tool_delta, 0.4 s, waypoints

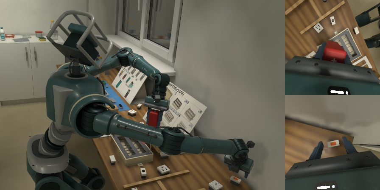R 502 744 974, 32 85 41, 79 0 -62, 62. L 102 598 1101, -9 97 -24, -93 0 36, 42. Base. Camera 814, 3 38 92, 100 -9 0

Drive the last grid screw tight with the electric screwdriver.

R500500500 L497500511500500500483 B500500500
